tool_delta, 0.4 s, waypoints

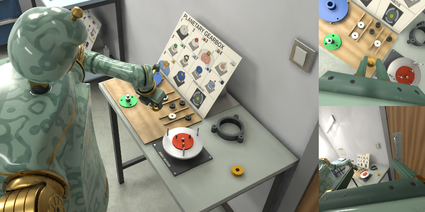R 140 549 268, 32 7 94, 94 6 -33, 110. L -8 931 997, 24 91 33, 78 2 -62, 25. Base. Camera 1867, 0 69 73, 100 0 0

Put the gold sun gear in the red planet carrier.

R500500500500500500500 L478625485485500530487 B500500500
